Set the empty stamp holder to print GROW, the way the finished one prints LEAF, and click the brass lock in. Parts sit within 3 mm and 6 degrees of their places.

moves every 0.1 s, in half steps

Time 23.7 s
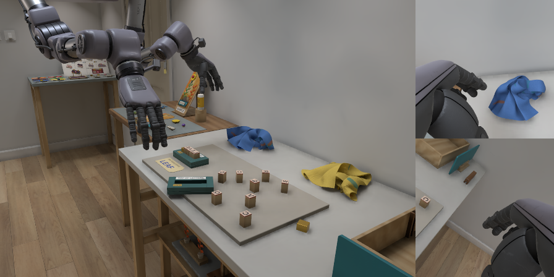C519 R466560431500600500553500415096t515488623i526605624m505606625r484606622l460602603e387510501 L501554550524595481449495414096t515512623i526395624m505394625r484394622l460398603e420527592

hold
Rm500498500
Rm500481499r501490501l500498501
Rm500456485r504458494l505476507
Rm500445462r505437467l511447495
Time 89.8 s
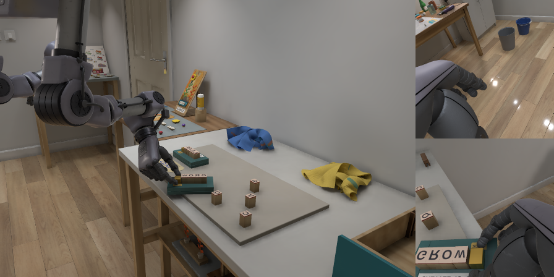C519 R476602465565576499480516403020t515522624i523571625m505544567r488542559l473539554e426538418 L337570578505595530600495499096t515512623i526395624m505394625r484394622l460398603e342543486

R502478502500500502500i500503500m500500506r500499505l500499504
R502474504502500506500i500498500m500499505r500499505l500500503
R502480512502500506500i500496500r500499504l500500502
R504490524500500506500m500500502r500499503
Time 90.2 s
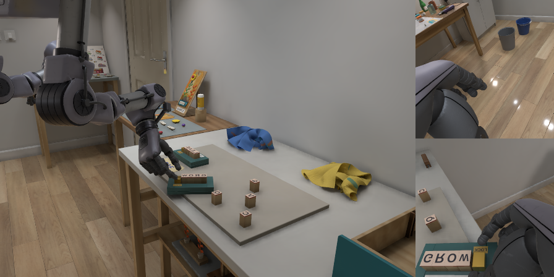C519 R476598466563578500480517403021t515522624i523572625m505543573r489541565l473538559e428538417 L337570578505595530600495499096t515512623i526395624m505394625r484394622l460398603e342543486

R503498532502500506500
R504502528502500506500
R504504516502500506500
R502508506
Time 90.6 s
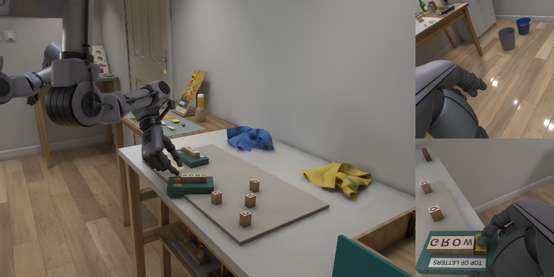C519 R477598472559581501479517404020t515522624i523571625m505544574r489540566l473538559e430540422 L337570578505595530600495499096t515512623i526395624m505394625r484394622l460398603e342543486

R502510500
R498512500
R498514502
R498518502
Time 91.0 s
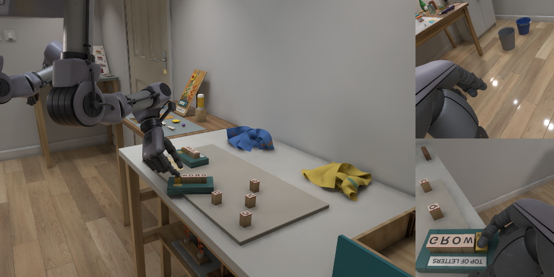C519 R477599471559581501479516404019t515522624i522569624m505544574r489540566l473538559e430540422 L337570578505595530600495499096t515512623i526395624m505394625r484394622l460398603e342543486

R498520504i500503501
R498522504i500504502
R498524504i500505502
Ri500505503
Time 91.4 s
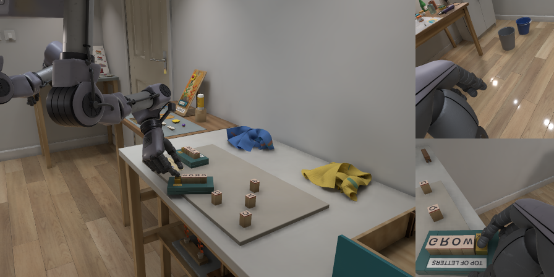C519 R477599471560580499478515404019t515522624i522568624m505544574r489540566l473538559e429540423 L338571577505595530600495499096t515512623i526395624m505394625r484394622l460398603e342543486

Ri500506503
Ri501507503
Ri501508503
hold
Ri501509503
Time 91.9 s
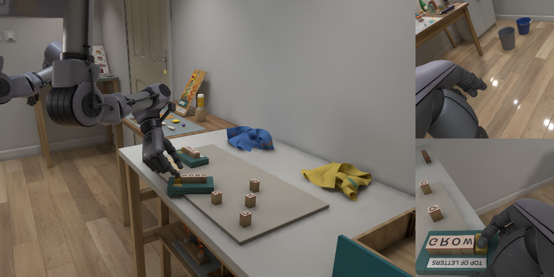C519 R477599471560580498478514403019t515522624i522568625m505544574r489540566l473538559e429540423 L338571577505595530600495499096t515512623i526395624m505394625r484394622l460398603e342543486

R498520506t500496500i501513503
R498514506t500492500i502519502
R494502500t500490500i502524501
R484484492t500489500i503528499
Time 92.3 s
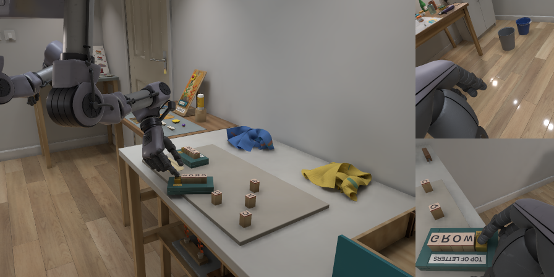C519 R476598472559581500479516404034t515514624i524583627m505544574r489540566l473538559e429540423 L337570578505595530600495499096t515512623i526395624m505394625r484394622l460398603e342543486

R466464479t500489500i503530496
R450452475t500491500i501506498
R440452473i499493500
R438456471i499488501
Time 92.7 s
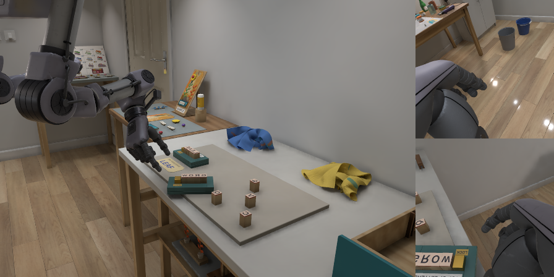C519 R465588467558581501479517404050t515504624i525594625m505544574r489540566l473538559e417536417 L337570578505595530600495499096t515512623i526395624m505394625r484394622l460398603e342543486

R448464475
R466476483
R484486492
R494494498
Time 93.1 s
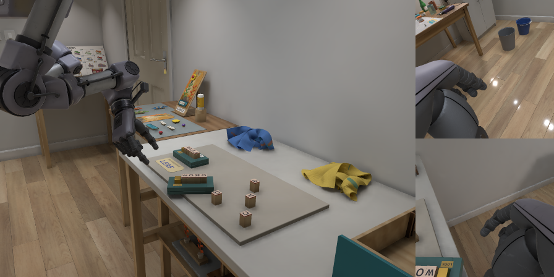C519 R459583463558581502479517404048t515503624i524589625m505544574r489540566l473538559e402531416 L337570578505595530600495499096t515512623i526395624m505394625r484394622l460398603e342543486

hold
hold
hold
hold
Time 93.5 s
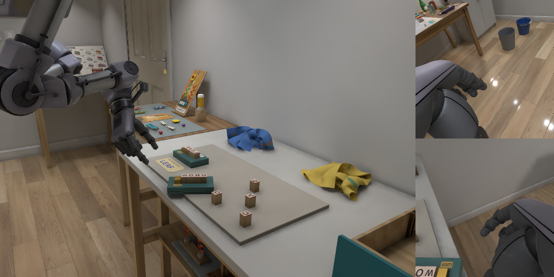C519 R459583463559581501479517404048t515503624i524589625m505544574r489540566l473538559e401530416 L337570578505595530600495499096t515512623i526395624m505394625r484394622l460398603e342543486

hold
hold
hold
hold
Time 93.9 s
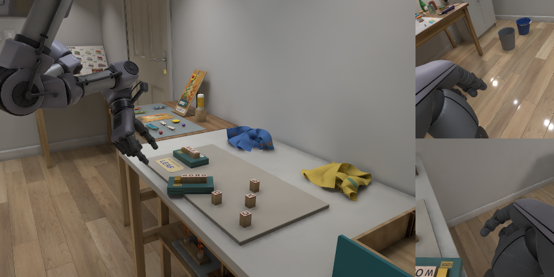C519 R459583463559581501479517404048t515503624i524589625m505544574r489540566l473538559e401530416 L337570578505595530600495499096t515512623i526395624m505394625r484394622l460398603e342543486

done
